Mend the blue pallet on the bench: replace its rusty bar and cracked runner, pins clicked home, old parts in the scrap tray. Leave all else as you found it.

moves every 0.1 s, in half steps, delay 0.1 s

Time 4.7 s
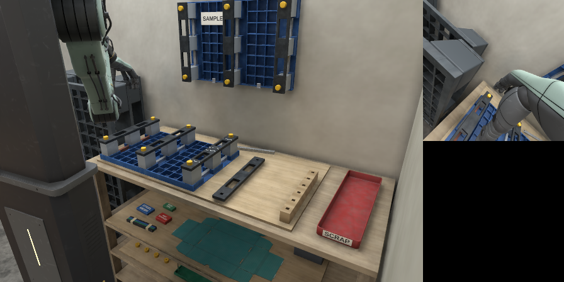C524 R392590600500600500541500591115t519487648i527625649m505626650r484626645e404585505

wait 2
Ri501500500m501500500r500488501
Ri502500500m502500500r500451492
Ri503500500m502500500r502430465
Rm502500500r503440438
Rr504472445
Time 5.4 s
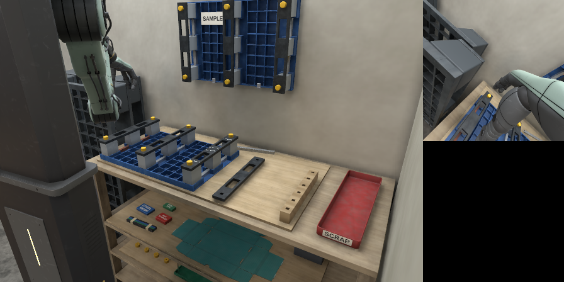C524 R392590600500600500541500591115t519487648i529625649m507626650r483576636e404585505

hold
Rr500500491
Ri500499500
R499502496t500504501i500494501m500496500
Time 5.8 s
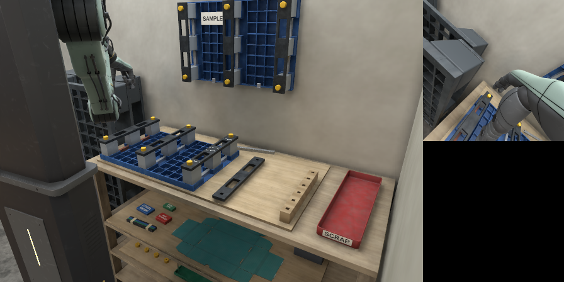C524 R392590600500600500541500591115t519487647i530625649m508626650r487548581e404585505

R495506491500498500500t500507501i500491501m500493500
R488518479500494500500t500510501i500489500m500490500
R483532465500488500500t500510500i500489500m500489500
R476550450500484500500t500510500i500490500m500489500
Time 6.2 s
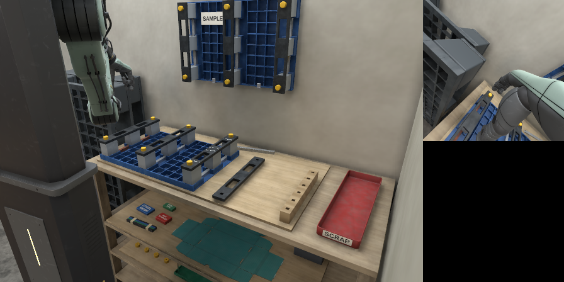C524 R391593596500600500538500593100t520496649i530613650m508617650r487548580e404589500

R471562441500484500500t500510500i500490500m500489500
R469568438500482500500t500511500i500489500m500489500
R468568436500480500500t500511500i500489500m500489500
R468568436498482501500t500511500i501489500m500489500
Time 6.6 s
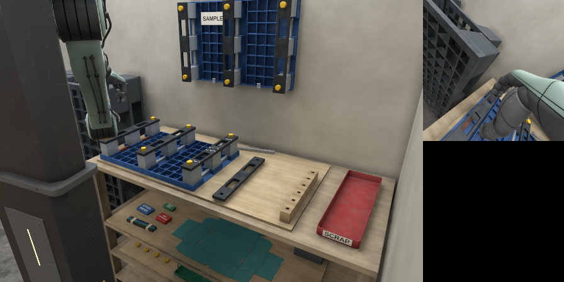C524 R385605585500600500526500596077t520507649i530602650m508605650r487548580e406596488

R466568435498482501500t500510500i500495500m500489500
R471566441500482500500t500503500i500496500m500495500
R475566449500484500500t500502500m500496500
R483560465498490501500t500503500
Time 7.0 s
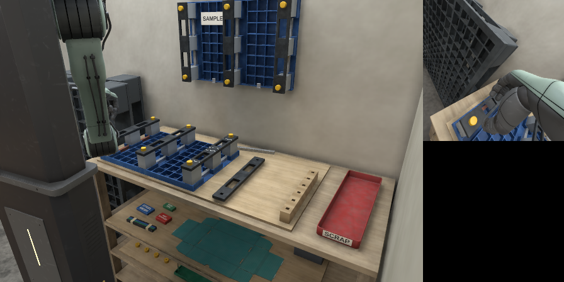C524 R377622570501600500511499599055t520518649i530592650m508592650r487548580e410605468

R491550482t500501500i500499500m500499500r500500499
R498534494498498501500t500506499i500496499m500496499r500500498
R500516500t500501500i501500500m501500500r500500499
Rt500501500i500501500m500501500
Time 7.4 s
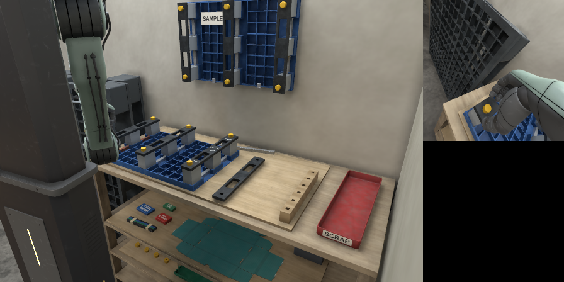C524 R375631566500600500507500600050t520521649i530590650m508590650r487548579e412606464

Rr500500501
Rm500501500
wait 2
R500502500t500504500i500496500m500496500
R500506503t500505500i500495500m500495500
R500512503t500505500i500495500m500495500
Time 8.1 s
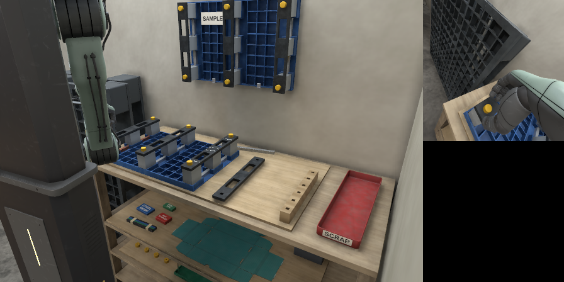C524 R375631566500600500507500600049t520522649i530590650m508590650r487548580e412606464

R500518500t500504500i500496500m500496500
R500520500t500507499i500496499m500497499r500500499
R500518500t499500500i500499500m500499500r499500500
R502512499t500502500i500499500m500499500r499500500
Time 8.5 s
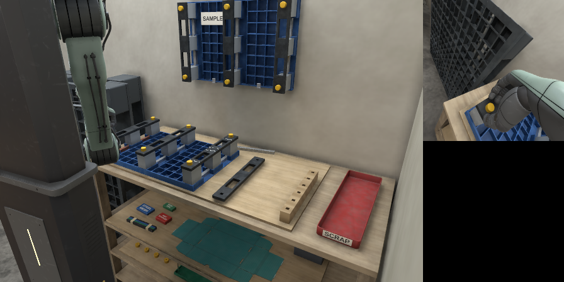C524 R375635567500600499507501600036t520528649i530583650m508584649r487548580e412607463

R500506500t501508498i500496499m500495499r500500498
Rt500499500i500501500m500500501r501500500
R500504500500500500500i500502501
Rm500503501
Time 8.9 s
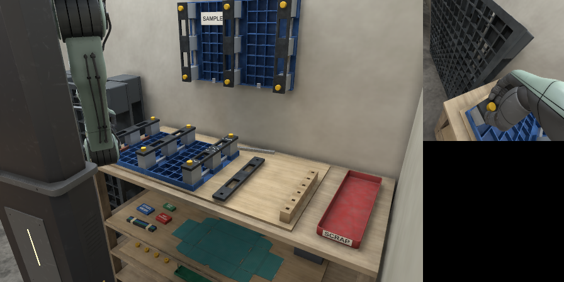C524 R375636567500600500507500600030t520532648i530581649m508581649r487548579e413607463

Ri501503501m500501501
R501500502t500503500i500499500m500497500
R501496504t500507500i500495500m500493500
Rt500510500i500491500m500490500
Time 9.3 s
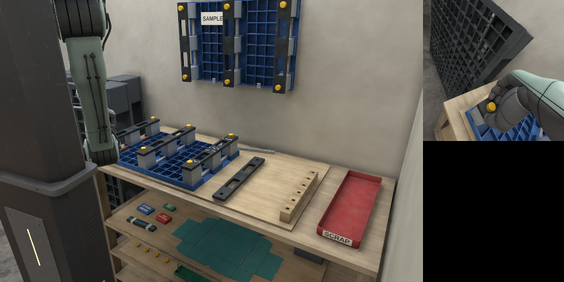C524 R375636567500600500507500600033t520530648i531582650m508581650r487548579e412607463

Rt500511500i500489500m500490500
R500502500t500509500i500495500m500495500
R500506500t500497500i500495500m500499500
R500508500t501506498i500497499m500495498
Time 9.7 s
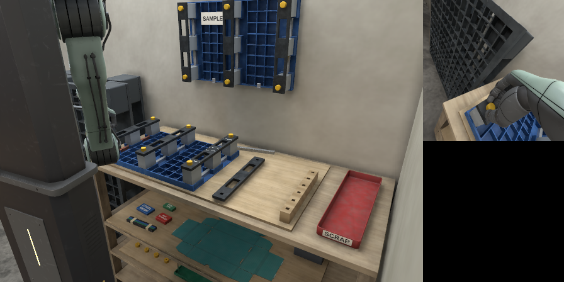C524 R375636567500600500507500600015t519538649i531572650m508572650r487548579e412607463

Rt502520493i498490497m499489495r500500497
Rt504532487i497486494m499484492r500500496
Rt504533486i497486494m499484492
Rt504533487i498486494m499484492r500500497
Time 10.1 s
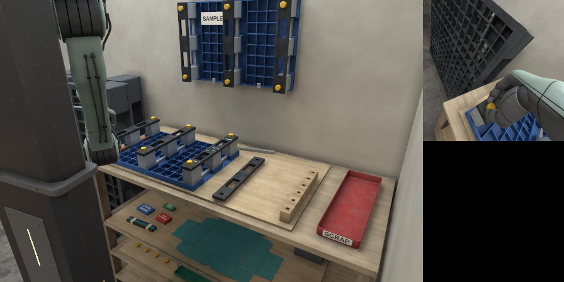C524 R375636567500600500507500600012t519539648i530570649m508571649r487548577e412607463

Rt504532487r500500497
Rt503531488r500500497
R501502502t503530489i498488496m499484493r500500497
R501496502t503528489m499485493r500501497
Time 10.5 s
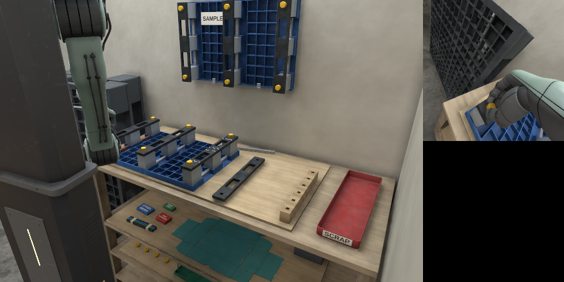C524 R375636567500600500507500600011t519540648i531569649m508571650r487548573e412607463

R500488500t503527490i498489496r500501497
R501480502t503525491i497489496m499486494r500501497
R501468502t503524491i497490496r499501498
R500454500t502522492i498491496m500487494r499501498
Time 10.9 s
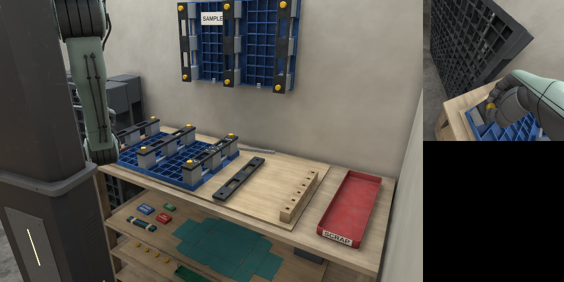C524 R375635567500600499507501600011t520540648i531569649m507570650r487550569e412606464

R502440499m500489495r499502499
R500432500t500517494i499493497m500490495
R498424501t500516495i498494498m500491496
R500418500t500519494i498492498m500489495
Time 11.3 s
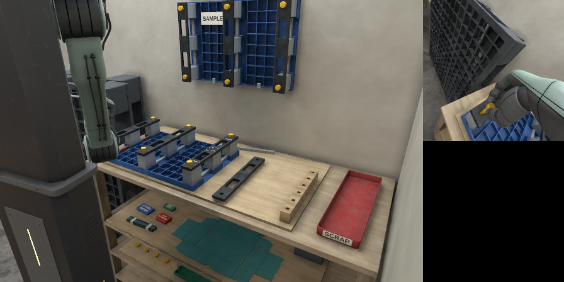C524 R375620567500600500507500600011t520540648i531570649m508571650r486552568e409605470

R510414497500502500500t501523492i498490497m499487494
R525418496500504500500t501525491i498489496
R551442490499508498500
R580474485499512498500t501524491
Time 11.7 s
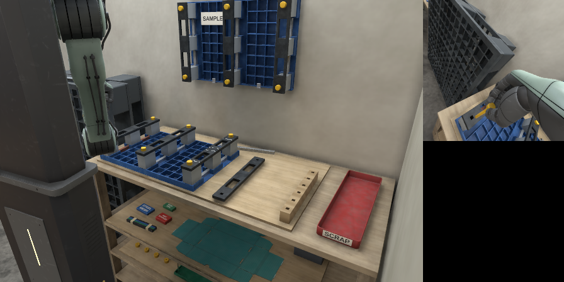C524 R378604567499600501509499600011t520540648i531570650m507571650r486552568e407602476

R599496480500516500500t501523492
R605506475500518500500
R606506473499520498500
R603506472499520498500
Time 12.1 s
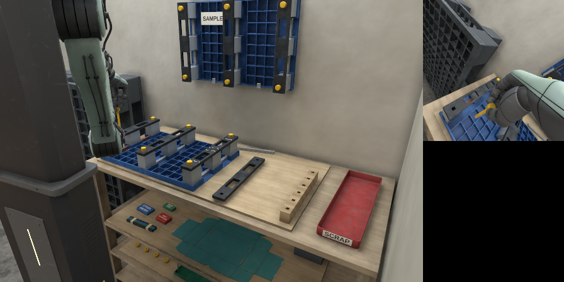C524 R401601562499600501522499598011t520540648i531569649m507571650r486552568e416605471

R603508472499518498500
R603508469499518498500t501522492i498491497
R604508467500518497500
R601508464500520497500
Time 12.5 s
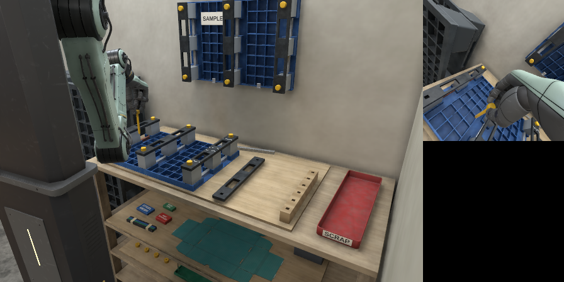C524 R421602556499600501534500594011t520540648i531569649m507570650r486552568e421606466

R600506462500520497500
R601506461500520497500t500522492
R600508459499520498500
R598508456499518498500
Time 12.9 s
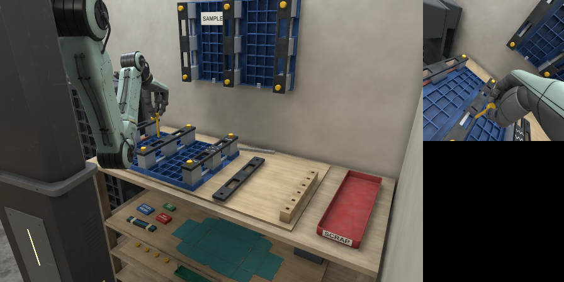C524 R444604548500600501547499588011t520540648i530570650m507571650r486552568e425608458

R597508452500520497500
R596506450500520497500
R594506448500520497500
R593508447499520498500
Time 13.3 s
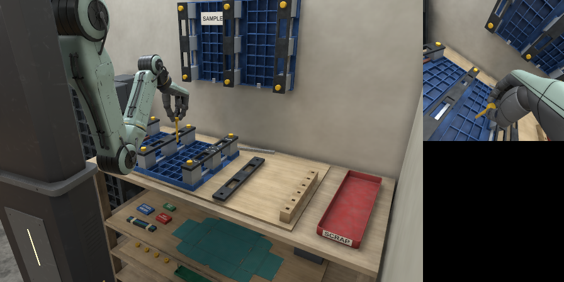C524 R468605536500600502561498579011t519540648i530570650m507571650r486552568e428609452

R593508444499520498500
R592506443499520498500
R591506441500520497500
R590506439500520497500
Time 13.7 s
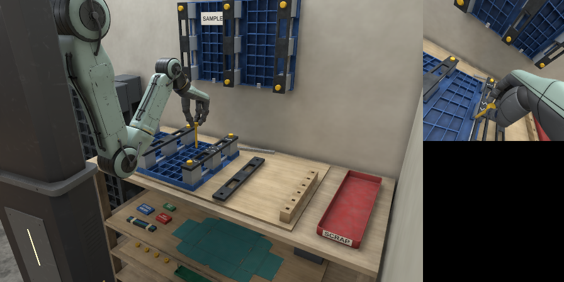C524 R486607525500600501571499570011t519540648i530570650m507571650r486552568e430609450

R587508436499520498500
R586506435499520498500
R584506432500520497500
R582508430500520497500
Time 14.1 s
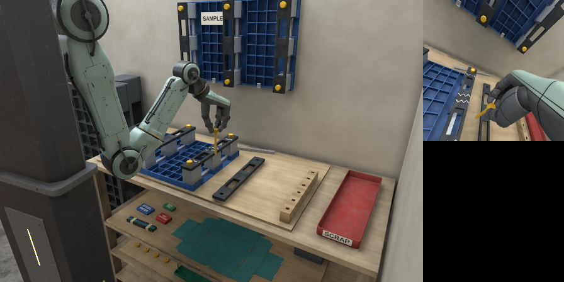C524 R506608510501600502581498559011t519540648i530570650m507571650r486552568e433609449

R581508428499520498500
R580506427498520497500
R576506425498520497500
R575506423499520498500
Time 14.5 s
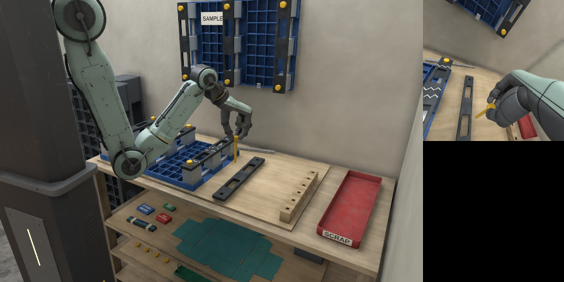C524 R524610494502600502589498546011t519540648i530570650m507571650r486552568e438608448

R575506421499520498500t499521493
R572506420499520498500
R571506419499518498500
R568506416499518498500
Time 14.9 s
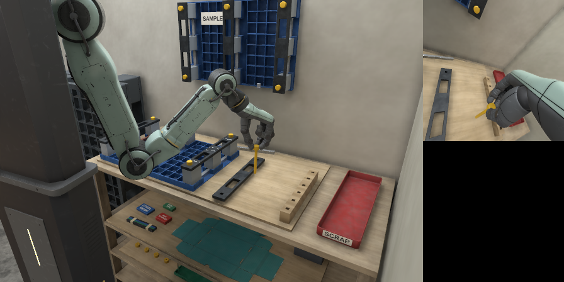C524 R540611476502600502595498532011t519540648i530569650m507571650r486552568e445607446

R567506414498520497500
R564508414498520497500
R558516421499518498500
R549530433499514498500
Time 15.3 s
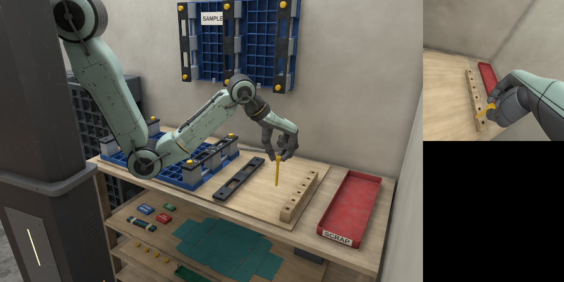C524 R556613455503600501599497516011t518540648i530569649m507571650r486552568e455604442

R534542453499510498500
R517546476
R506536495
R501518502
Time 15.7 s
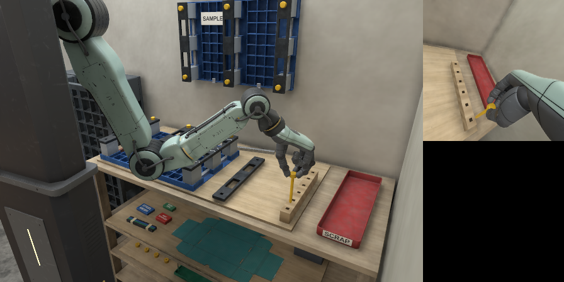C524 R562621446502600501599497511011t518540648i530569649m507571650r486552568e455604440

Rt500517495i499494498m501489495
Rt500514496i499495498m501491496
hold
R500500500
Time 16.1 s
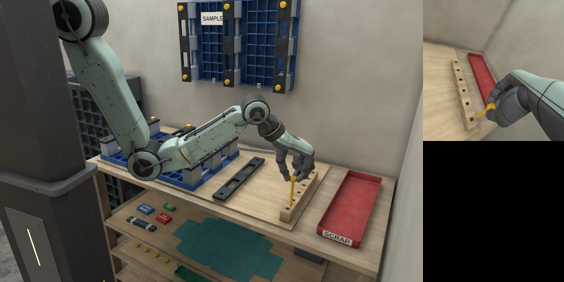C524 R562624446503600500599497511012t518539648i530569649m508571650r486552568e454605440

Ri499496499
R497502502
R492506506501500502500
R492506509501500504500
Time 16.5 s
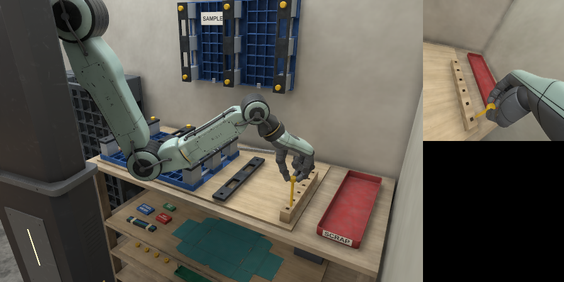C524 R562624446503600500599497511012t518539648i530569650m508571650r486552568e453605440

R495504507
hold
hold
hold
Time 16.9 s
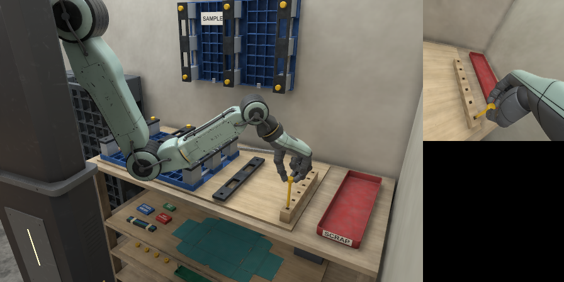C524 R561625448501600501599499511012t518539648i530569650m508571650r486552568e453605440

R502500499
R502502499
R500506500
R500512500t501514496
R500512500
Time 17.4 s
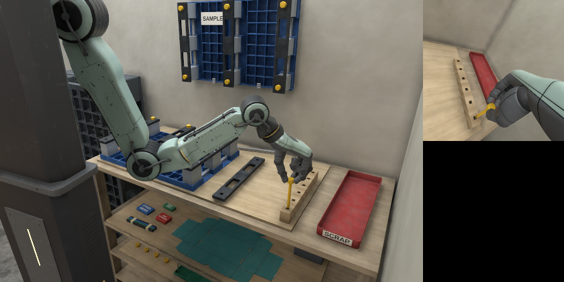C524 R561626447501600501599499511012t518539648i530569650m508571650r486552568e453605440

R500510500
R500506500
hold
hold
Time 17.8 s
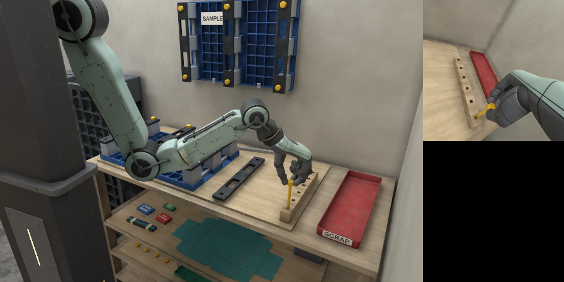C524 R561628447501600501599499511012t519539648i530569650m508571650r486552568e452605440

R498522501t500507498i500498499m500495498
R498542501t500499500i500499500m500499500
R499544498i500501500m500501500
R499532498
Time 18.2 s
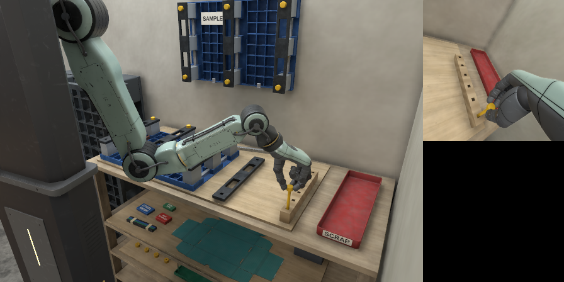C524 R561634448501600501599499511014t519537649i531570650m509571650r486552568e450606440

R500516500500500500500t500500499i500502500m500501500
R500506500t500499500m500501500
Rt500495500i500506500m500506500r500500501
R500500500t501491500i500509500m500511499r500498505
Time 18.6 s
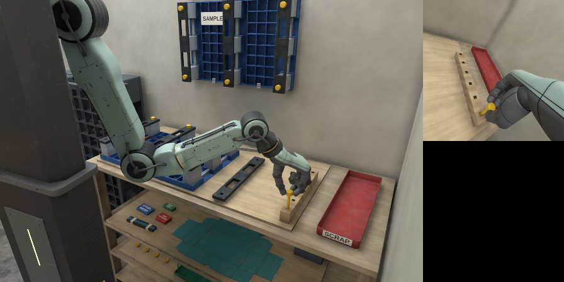C524 R561637447501600501599499511017t519536648i531572650m509573650r486552568e449606440

R500494500t501490500i500512500m500512499r501497508
R500488500t501490500i500512500m500511500r501497508
R500476500t500492500i500510500m500508500r500499506
R498464501t500496500r500500504
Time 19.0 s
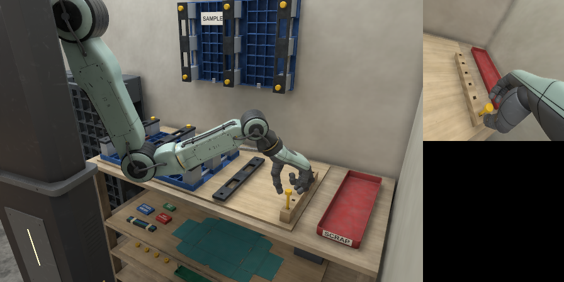C524 R561635447501600501599499511043t520525649i531586650m509587650r487548576e449606440

R491448512500498500500
R483436524500494500500r500500502
R465450546498490501500
R448476566500486503500
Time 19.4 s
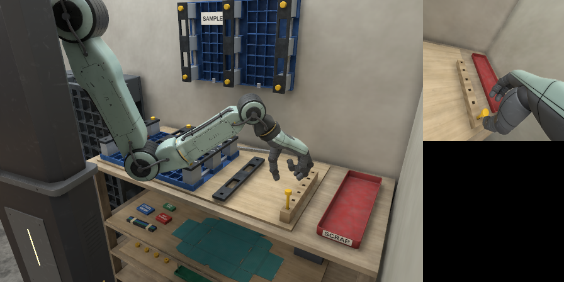C524 R557623453501600500599499515049t519522648i531590650m509590650r486548580e451606442

R438492580501484502500
R436498584501482502500
R436502584501482502500
R436502584501482502500
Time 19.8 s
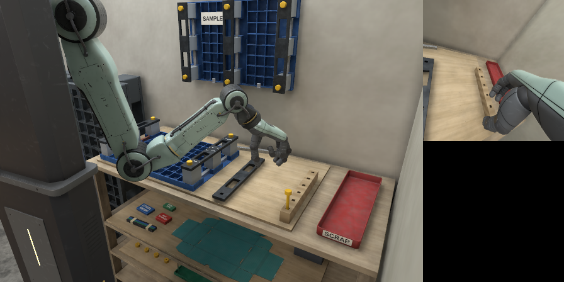C524 R545621469501600500597499526049t519522648i531590650m509590650r486548580e444607444

R437500585501480502500
R436500586501480502500
R434500585501482502500
R436500584501482502500
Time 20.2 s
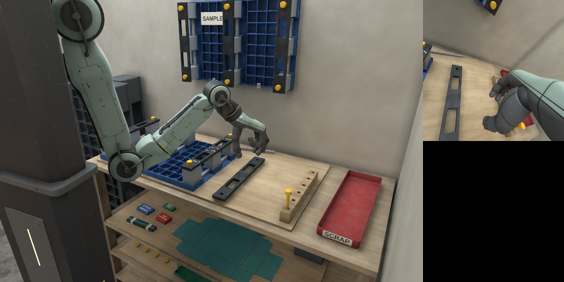C524 R530621487501600500592499539049t519522648i531590650m509590650r486548580e436609445

R436500584501482502500
R436500584501482502500
R436500584501482502500
R436500584501482502500
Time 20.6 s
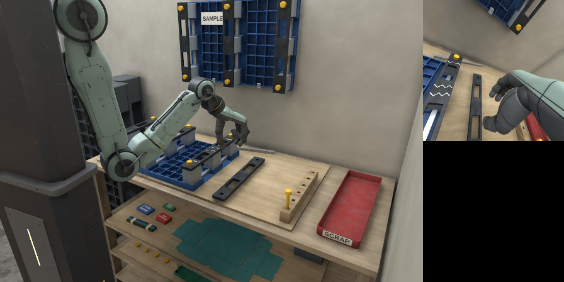C524 R516621506501600500586500551049t519522648i531590650m509590650r486548580e431609446

R436500584501480502500
R436500584501480502500
R437500585501482502500
R437500585503482500500
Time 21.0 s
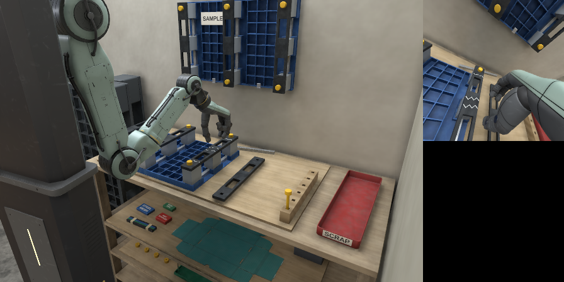C524 R500621527500600500576500564049t519522648i531590650m509590650r486548580e431609450

R437500585503482500500
R436500584501482502500
R436500584501482502500
R436500584501482502500
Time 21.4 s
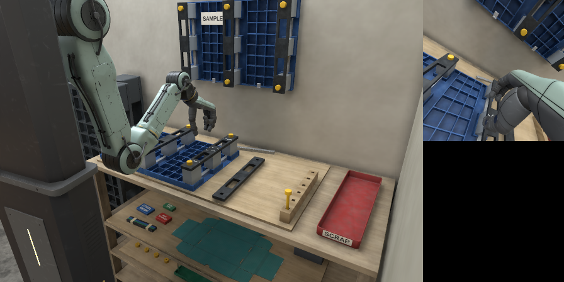C524 R486621546501600500567500574049t519522648i531590650m509590650r486548580e432608456

R436500584501482502500
R437498585501482502500
R437498585501482502500
R439498584501480502500
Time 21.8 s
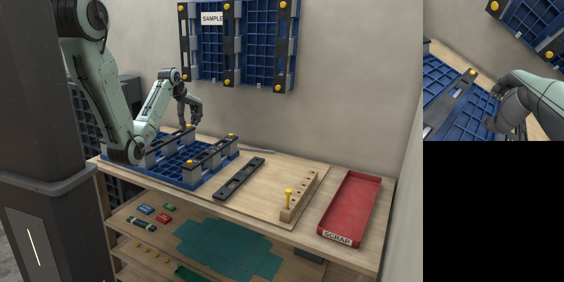C524 R471621564500600499556500583049t519522648i531590650m509590650r486548580e432606467

R439500584503480500500
R436500584503482500500
R436498584501482502500
R437498585501482502500
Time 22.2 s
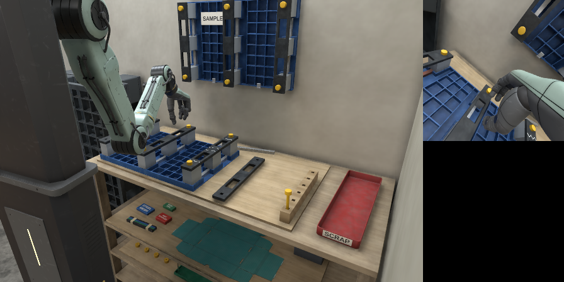C524 R459621581500600500545500589049t519522648i531590650m509590650r486548580e432603475

R439500584501482502500
R438500582503482500500
R436498584503482500500
R437498585500482500500
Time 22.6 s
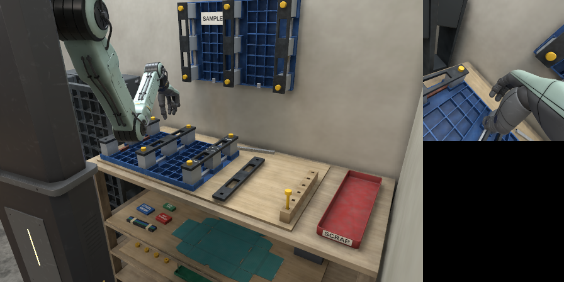C524 R442621602500600500530500595049t519522648i531590650m509590650r486548580e429595492

R439498584500482500500
R439498584503482500500
R437498585503482500500
R440500583503482500500
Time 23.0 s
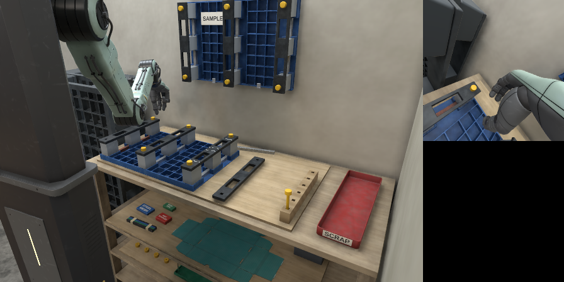C524 R428621620500600499517501599049t519522648i531590650m509590650r486548580e425585507

R447516572503484500500
R459532558504488502500
R477542536
R494542515503498500500
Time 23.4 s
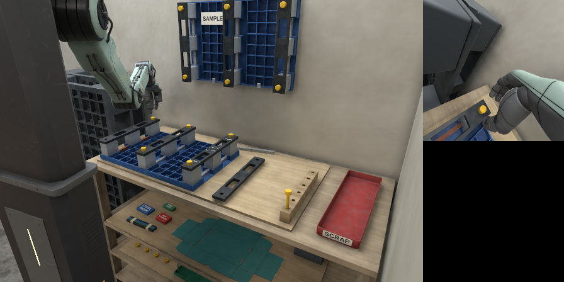C524 R419626632500600499508501600049t519522648i531590650m509590650r486548580e422577516

R501526504
R503510500
hold
hold
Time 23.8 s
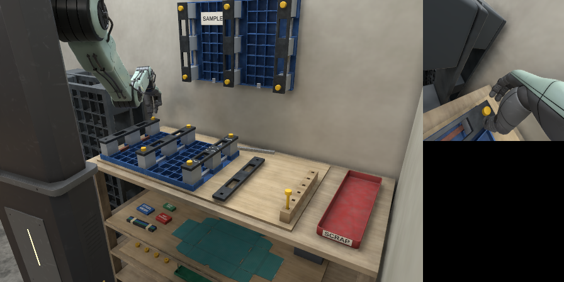C524 R418630633500600500507500600049t519522648i531590650m509590650r486548580e422575517

hold
R500512497t500503500i500497500m500497500
R502522496t500507500i500493500m500493500
R502524496t500510500i500490500m500490500
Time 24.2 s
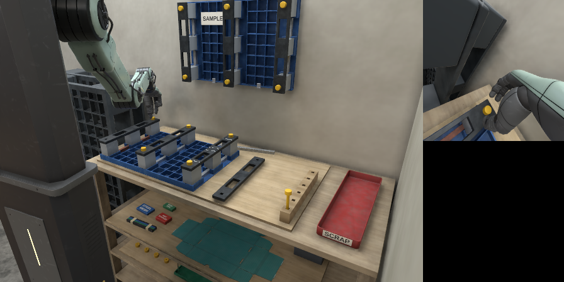C524 R419632633500600500507500600046t519524649i531589650m509589650r486548580e422576517

R502520499t500511500i500489500m500489500
R500514500t500510500i500489500m500489500
R500506500t500510500i500489500m500489500
R500506500t500509500i500495500m500495500
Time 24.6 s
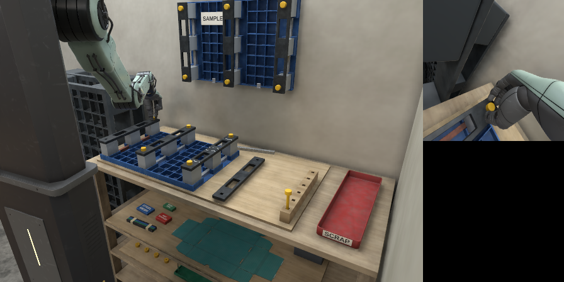C524 R419636633500600500507500600018t520537649i531573650m509574650r486548580e422576516

R500510500t500499500i500495500m500495500
Rt501512496i499494498m499495497r500500498
Rt503524491i498488495m499489494r500500496
Rt504531488i497487494m499487493
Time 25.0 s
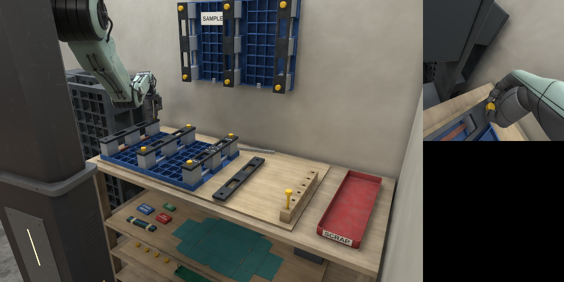C524 R419636633500600500507500600012t519539648i531570650m508570649r486548578e422576516

Rr500500496
R500508500500500500500t504532487i497485494m499486494r500500497
Ri497484494r500500497
R500502500r500501497
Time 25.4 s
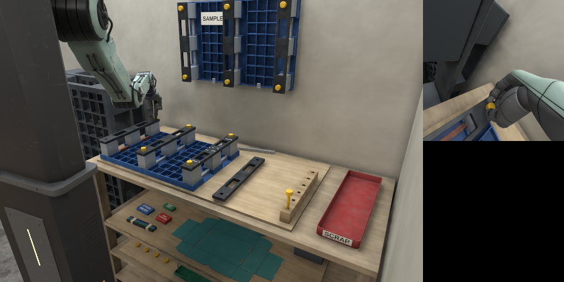C524 R419636633500600500507500600011t520540648i531570649m508570649r486548574e422576516

R500496500t503530488i497485495r500501497
R500488500t503529489m499486494r500501497
R500478500t503527490i498486495m499487494r500501497
R500462500t503525491m499488494r500501497
